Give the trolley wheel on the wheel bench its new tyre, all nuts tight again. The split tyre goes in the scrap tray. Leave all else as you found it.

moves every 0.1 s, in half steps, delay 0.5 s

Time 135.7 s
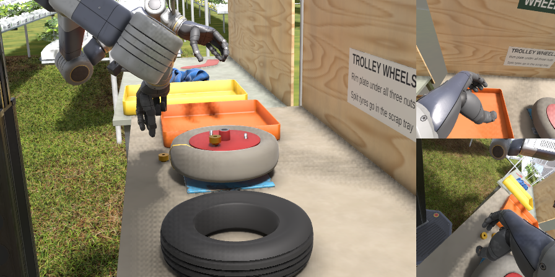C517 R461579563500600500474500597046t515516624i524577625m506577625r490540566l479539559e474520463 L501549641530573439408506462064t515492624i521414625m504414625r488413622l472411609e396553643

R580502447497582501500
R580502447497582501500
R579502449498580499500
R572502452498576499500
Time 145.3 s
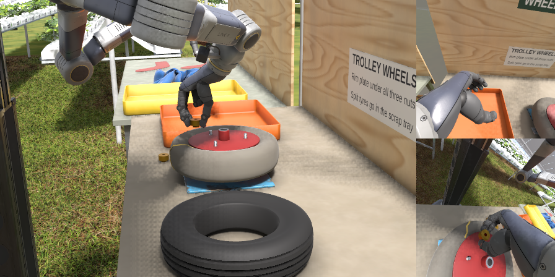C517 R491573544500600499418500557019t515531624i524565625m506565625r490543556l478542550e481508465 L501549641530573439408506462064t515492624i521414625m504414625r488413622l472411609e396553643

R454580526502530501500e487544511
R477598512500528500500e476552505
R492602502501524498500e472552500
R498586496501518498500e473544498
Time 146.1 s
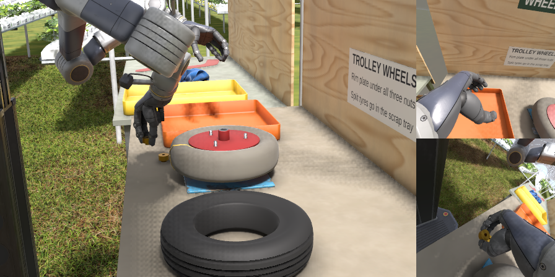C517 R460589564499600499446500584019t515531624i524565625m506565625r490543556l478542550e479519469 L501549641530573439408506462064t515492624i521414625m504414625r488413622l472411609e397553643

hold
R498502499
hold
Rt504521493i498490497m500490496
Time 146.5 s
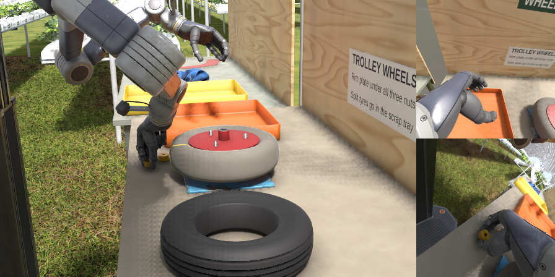C517 R459605564500600499455500589019t515531624i524565625m506565625r490543556l478542550e474526470 L501549641530573439408506462064t515492624i521414625m504414625r488413622l472411609e397553643

R498502499501504498500t501507498i499497499m500497499
R498500499501506498500t500499500i500501500m500501500
R498498499500506500500t500498500i500502500m500502500
R498494499500508500500t500497500i500503500m500503500
R498478499500512500500t500496500i500504500m500504500
R497460498500518500500t500488500i500510500m500510500r500498504l500498504
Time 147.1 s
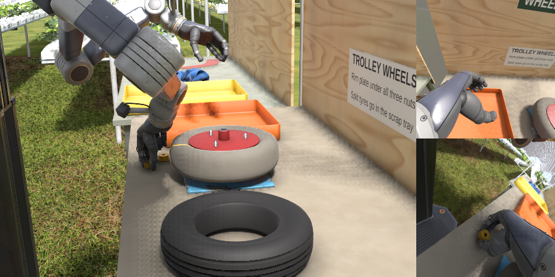C517 R459605564500600500455500589019t515531624i524565625m506565624r490543556l478542550e474527470 L501549641530573439408506462064t515492624i521414625m504414625r488413622l472411609e397553643

R499434497500528500500i500508500r500499504l500499503
R499410497500538500500r500498507l501498506
R502398497500546500500l500499502
R512398495500552500500r500500504l501498503
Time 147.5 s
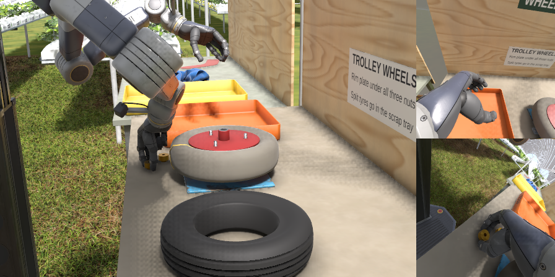C517 R460605564500600500460500592025t515528624i524568625m506567625r490543556l478542550e473527469 L501549641530573439408506462064t515492624i521414625m504414625r488413622l472411609e397553643

R540416487500556500500r500500502l501499503
R567440477500560500500t500500501r500500502
R587470470499556502500l500500502
R597490469499550502500r500499501
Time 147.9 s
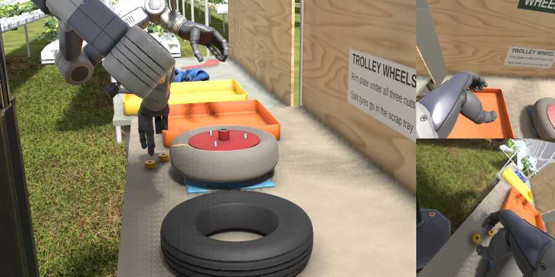C517 R460591564500600500479500598045t515517624i524577625m506577625r490541560l478540554e469526463 L501549641530573439408506462064t515492624i521414625m504414625r488413622l472411609e396553643

R601500467500548500500
R600500469501548498500r500500501
R596500468499546497500
R586500472498540499500e510504511
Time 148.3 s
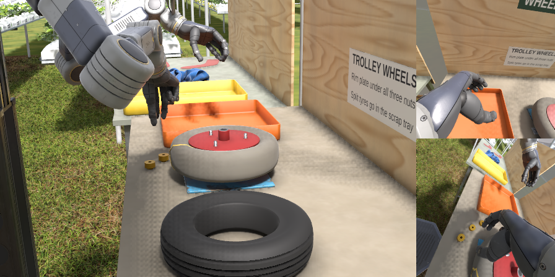C517 R468573561500600500521500598046t515516624i524577625m506577625r490541565l479539558e461529458 L501549641530573439408506462064t515492624i521414625m504414625r488413622l472411609e397553643

R566500479500530500500l500500501
R543498486500520500500
R518498492499510497500
hold
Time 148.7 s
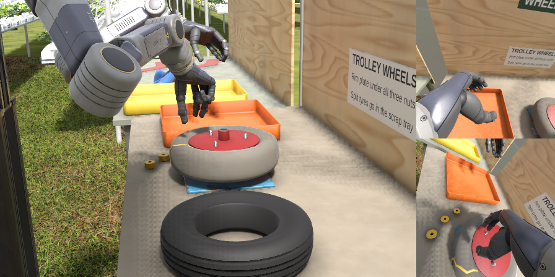C517 R490572554499600500556500583046t515516625i524577625m506577625r490540566l479539559e457532457 L501549641530573439408506462064t515492624i521414625m504414625r488413622l472411609e397553643

R496500500500500500500
hold
hold
R500518500t500503500i499497501m500497501
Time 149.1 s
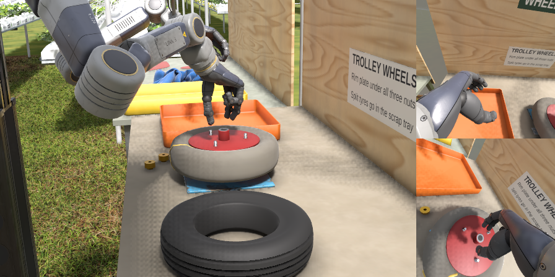C517 R506572549499600500574501567046t515516625i524577625m506577625r490540566l478539560e459533459 L501549641530573439408506462064t515492624i521414625m504414625r488413622l472411609e397553643

R500536500t501509499i499497500m500497500r500500499l501501499
R500542500t500504499r500500499l501500500
R498538499t500505499i500497499m500497499
R498522499t501515497i499491499m500491498r500500498l500500498
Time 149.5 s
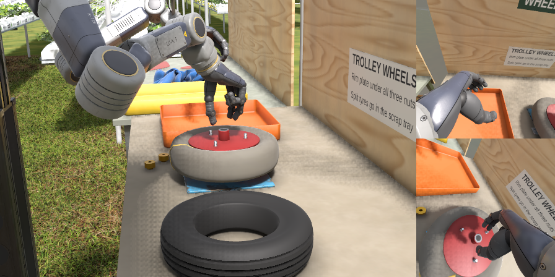C517 R506572549500600500575500566046t515516625i524577625m506577625r490540566l478539560e459533459 L501549641530573439408506462064t515492624i521414625m504414625r488413622l472411609e396553643

Rt500505500i500494500m500493500r500500501l500501500
R498500499t500507501i500490501m500490501r500500501
Rt500505499i500499500m500499500r500500501l500500501
Rt502521493i499493498m500493497r500500497l500500498
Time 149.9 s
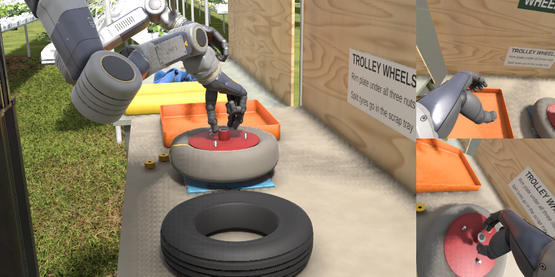C517 R506578549499600500575500566037t516522624i523574625m506575625r490540566l479539559e457535460 L501549641530573439408506462064t515492624i521414625m504414625r488413622l472411609e397553643

Rt504534484i498487494m499488493
Rt504534484i498486495m499487494r500500497l501500497
Rt504536483i498482494m499483493r500500497l501501498
Rr500500497l501501498
